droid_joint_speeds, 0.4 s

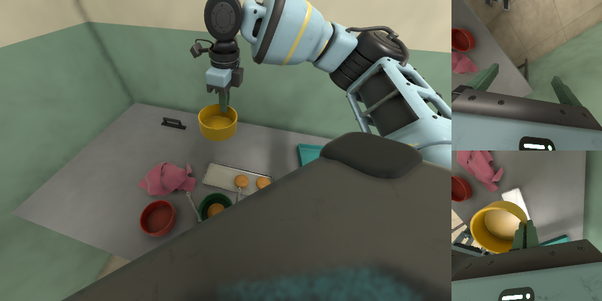R joints 116 43 -80 102 98 -103 -160, 480 -216 301, 0 0 -100, 64 -77 0, 4. L joints 30 111 4 120 116 -92 29, 331 436 345, 0 0 -100, 0 100 0, 110. Torso joints 462. Base. Head -29 52. Camera 144 -36 573, 54 -30 -78, -48 -88 0

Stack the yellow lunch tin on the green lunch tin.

[0.11, -0.13, 0.19, 0.38, 0.27, -0.12, 0.13, 1.00, 0.00, 0.00, 0.00, 0.00, 0.00, 0.00, 0.00, 0.00, 0.000, 0.000, 0.000, 0.000, 0.00, 0.00]
